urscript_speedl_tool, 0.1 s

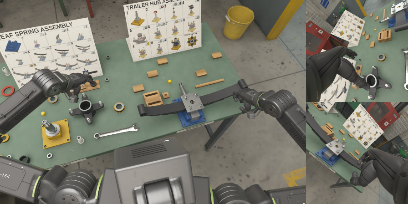R 361 756 408, -1 100 0, -35 0 94, 13, tips 14 21 90, 14 58 92, 6 36 62, -8 34 55, -18 33 50. L -251 755 461, 0 100 1, -49 0 -87, 81, tips 12 11 103, 20 -89 104, 5 -90 105, -8 -34 56, -18 -33 50. Base. Camera 988, 3 88 48, 100 -3 0

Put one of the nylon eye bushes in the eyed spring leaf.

speedl(in_tool([0.000, 0.000, 0.000, 0.00, 0.00, 0.00]), a=5) # right
rq_move(212) # right
set_thumb([0.000, 0.000, 0.000]) # right
set_index([0.000, 0.000, 0.000]) # right
set_middle([0.000, 0.000, 0.000]) # right
set_ring([0.000, 0.000, 0.000]) # right
set_little([0.000, 0.000, 0.000]) # right
speedl(in_tool([0.000, 0.000, 0.000, 0.00, 0.00, 0.00]), a=5) # left
rq_move(0) # left
set_thumb([0.000, 0.000, 0.000]) # left
set_index([0.000, 0.000, 0.000]) # left
set_middle([0.000, 0.000, 0.000]) # left
set_ring([0.000, 0.000, 0.000]) # left
set_little([0.000, 0.000, 0.000]) # left
set_base([-0.033, 0.294, -0.37])
